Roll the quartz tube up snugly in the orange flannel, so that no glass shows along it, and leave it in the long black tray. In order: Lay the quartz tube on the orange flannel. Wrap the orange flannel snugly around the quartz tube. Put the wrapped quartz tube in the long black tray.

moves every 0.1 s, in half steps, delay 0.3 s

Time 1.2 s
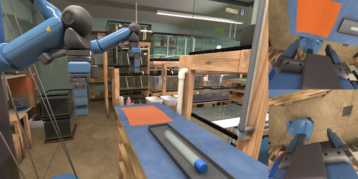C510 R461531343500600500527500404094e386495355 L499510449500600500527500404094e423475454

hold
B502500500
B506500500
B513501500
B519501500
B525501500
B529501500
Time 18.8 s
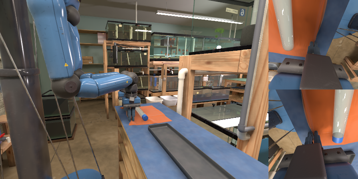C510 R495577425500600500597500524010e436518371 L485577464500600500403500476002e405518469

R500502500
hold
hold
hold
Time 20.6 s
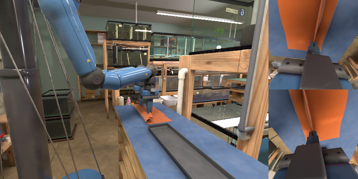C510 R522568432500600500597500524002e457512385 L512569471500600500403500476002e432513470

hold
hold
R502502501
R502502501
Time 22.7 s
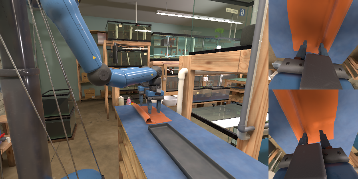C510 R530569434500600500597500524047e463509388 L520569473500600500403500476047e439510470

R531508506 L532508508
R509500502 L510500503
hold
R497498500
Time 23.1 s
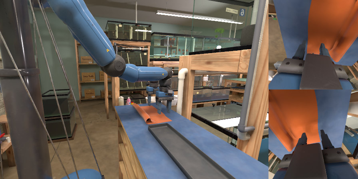C510 R545571438500600500597500524050e477500395 L535571477499600500403499476050e455501472

hold
hold
R500516497500506500500 L500516497500506500500
R499530494500510500500 L499530494500510500500
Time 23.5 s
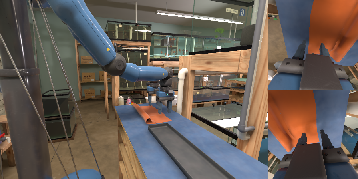C510 R545571438500600500597500524050e478499395 L535570477500600500403500476050e456500472

R498532496500508500500 L498530496
R498524499 L498522499
R500512500 L500512500
R500504500 L500504500
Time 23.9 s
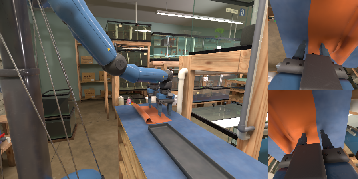C510 R545575437500600500598500520050e478499395 L535575476499600500402499480050e457499472

hold
R500504500500500500460 L500504500500502500460
R500504500500500500460 L500504500500502500460
R500504500500500500460 L500504500500500500460
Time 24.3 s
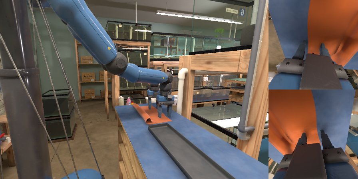C510 R545577437500600500598500519050e479498396 L535577476500600500402500480050e458498472

hold
R502504501500500497460 L502504501501500498460
R504504501
hold
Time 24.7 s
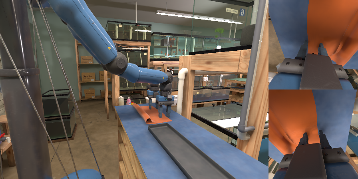C510 R544577437499600500598501519040e480498396 L535577476499600500402499481041e458498472

R504504501500500500500
hold
hold
hold
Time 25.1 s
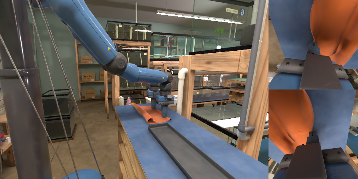C510 R544577437500600500598500519002e479498396 L534577476499600500402500481002e458499472

hold
R494476498 L493476499
R482448496501500498500 L482448496500500497500
R462436493502500494500 L465436493499500494500
R445434490502500491500 L446434488502500491500
R430436486503500487500 L430436486503500487500
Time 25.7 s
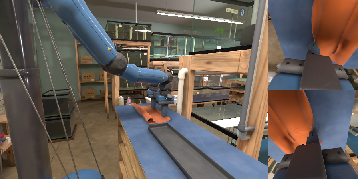C510 R544575437500600500598500519002e478499395 L534575476500600500402500481002e456500472

R421446484501500486500 L421446484504500485500
R414468481501500486500 L414468483503500487500
R411488481501500488500 L410490482503500490500
R412512482501500493500 L410512482501500493500
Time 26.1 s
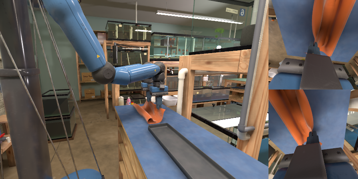C510 R533561435507600502598493519002e464509388 L524561474507600501402507481002e440510471

R417532483501500496500 L417530483501500496500
R427546486 L428546484
R440552489500500503500 L441554487499500504500
R456554491498500509500 L458554492498500509500
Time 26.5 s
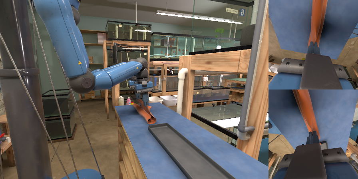C510 R514558431516599503597484519002e446516378 L504558470516599503403516481002e417517469

R471552495499500512500 L471550495497500510500
R487530497498500509500 L484530498
R496510499 L494510501500500503500
hold
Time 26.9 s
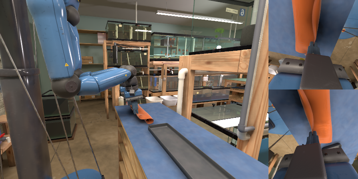C510 R501569429514599502597486519002e436518371 L491569467514599503403514481002e404518469

hold
hold
hold
R500498500
